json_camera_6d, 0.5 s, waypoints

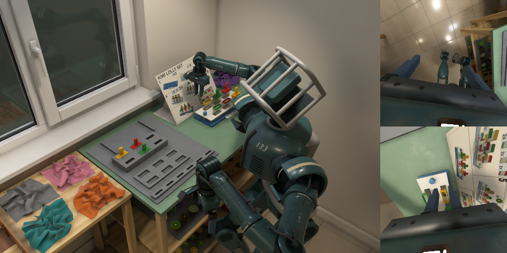R 48 -183 1850, -1 80 60, -73 -41 54, 24. L 53 289 1092, -1 80 60, -24 -58 78, 110. Base. Camera 1136, 0 -80 -60
{"right": {"position": [0.048, -0.183, 1.850], "rotation": [-0.679, 0.437, -0.590, -0.734, -0.412, 0.540], "gripper": 0.024}, "left": {"position": [0.053, 0.289, 1.092], "rotation": [-0.971, 0.138, -0.193, -0.237, -0.584, 0.776], "gripper": 0.110}, "base": [0.000, 0.000, 0.000]}

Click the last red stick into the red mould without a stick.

{"right": {"position": [-0.094, -0.089, 1.754], "rotation": [-0.667, 0.441, -0.601, -0.745, -0.398, 0.534], "gripper": 0.024}, "left": {"position": [0.053, 0.289, 1.092], "rotation": [-0.971, 0.138, -0.193, -0.237, -0.584, 0.776], "gripper": 0.110}, "base": [0.000, 0.000, 0.000]}
